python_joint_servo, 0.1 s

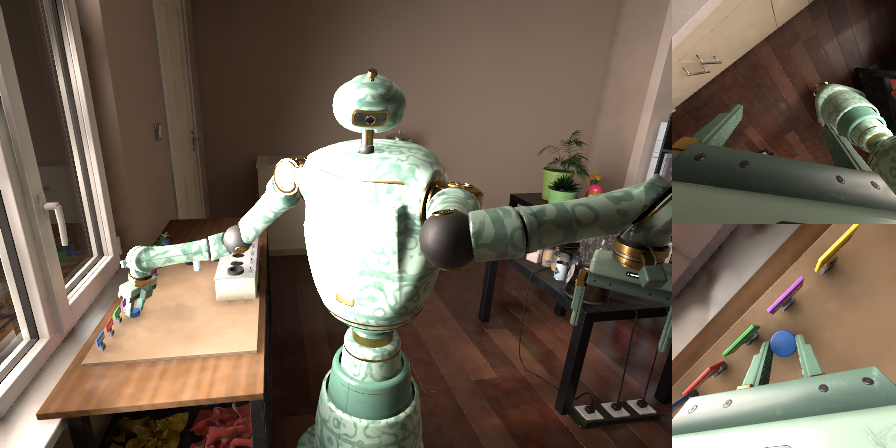R joints 15 39 21 64 43 -88 71, 379 -684 39, 9 -34 -94, -97 -25 0, 33. L joints 104 13 73 113 33 127 7, 213 580 392, 0 0 -100, 0 -100 0, 110. Torso joints 322. Base. Camera 951 556 772, -76 -56 -33, -60 80 1
right.servo_j([0.267, 0.684, 0.370, 1.110, 0.758, -1.531, 1.247])
right.gripper.move(0.033)
left.servo_j([1.808, 0.231, 1.277, 1.965, 0.582, 2.218, 0.122])
left.gripper.move(0.110)
torso.move(0.322)
base.move(0.000, 0.000, 0.000)

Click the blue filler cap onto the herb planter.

right.servo_j([0.261, 0.688, 0.385, 1.139, 0.773, -1.567, 1.258])
right.gripper.move(0.025)
